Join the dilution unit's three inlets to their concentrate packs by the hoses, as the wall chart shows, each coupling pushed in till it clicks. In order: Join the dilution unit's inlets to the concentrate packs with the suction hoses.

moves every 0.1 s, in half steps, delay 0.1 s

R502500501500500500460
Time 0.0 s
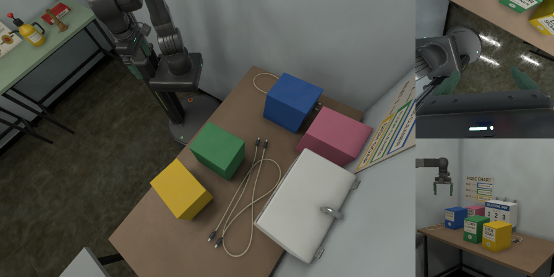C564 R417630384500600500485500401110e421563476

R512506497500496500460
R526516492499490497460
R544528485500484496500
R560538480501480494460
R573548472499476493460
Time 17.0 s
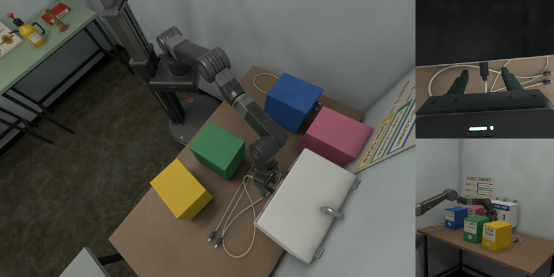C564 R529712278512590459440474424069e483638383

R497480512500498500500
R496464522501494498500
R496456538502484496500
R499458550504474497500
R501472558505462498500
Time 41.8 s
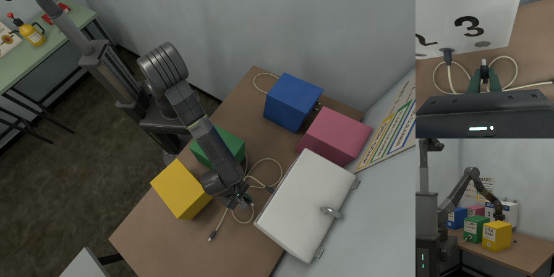C564 R509710266546587483439517423016e457589336

R505504498
hold
hold
hold
R505498494
R513498486
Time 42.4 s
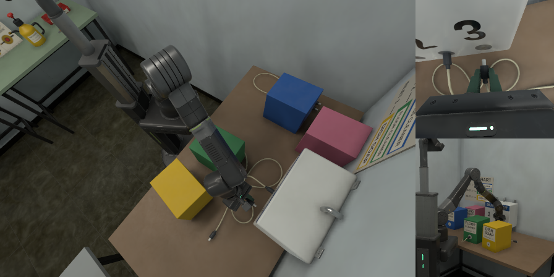C564 R510711266546587483439517423016e459591334

R516498485
R514498489
R511496492
R511496492
R510498493
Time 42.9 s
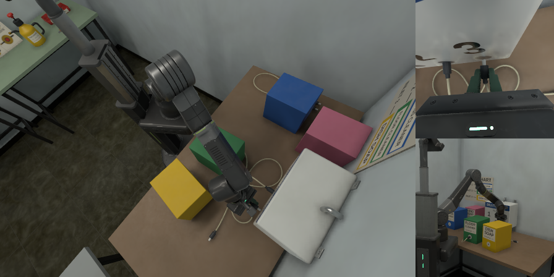C564 R514711262546587483439517423016e461593333

R510500493
R511496490498500499500
R514496489
R514498489
R515498487
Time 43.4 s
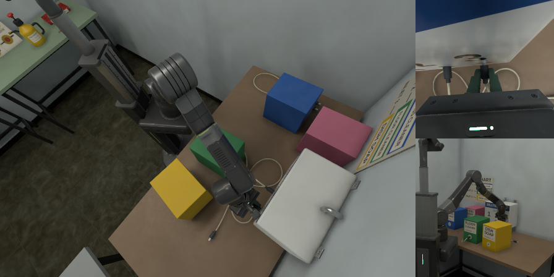C564 R516711260545588484439518423016e462595332

hold
hold
hold
R501498498
R496498505
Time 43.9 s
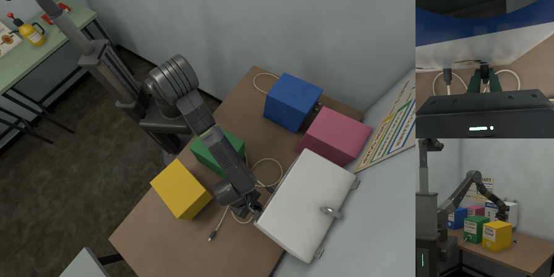C564 R517711260546588485439518422016e463596331

hold
R496496505
hold
hold
R498496504
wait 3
R496498503500500500513
hold
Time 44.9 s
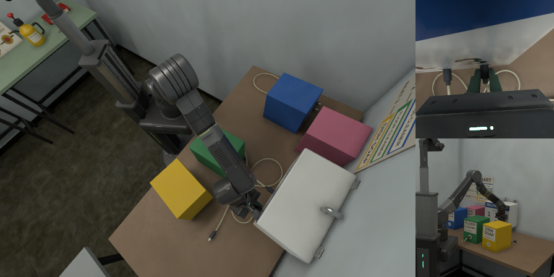C564 R517711260546587483439517423016e463595332

hold
hold
R494490504
R484474506500502500500
R471462506500506500500
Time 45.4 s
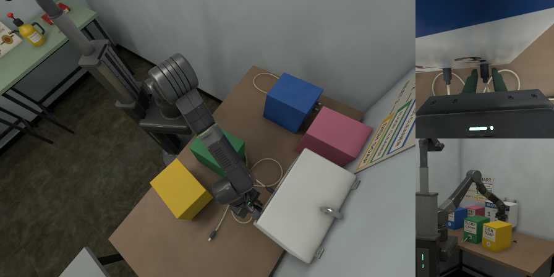C564 R517711260546587483439517423029e462595332

R457458502499516502500
R449464491496528503500
R442480482497542505500
R440496472497550507500
R442504468497554507500
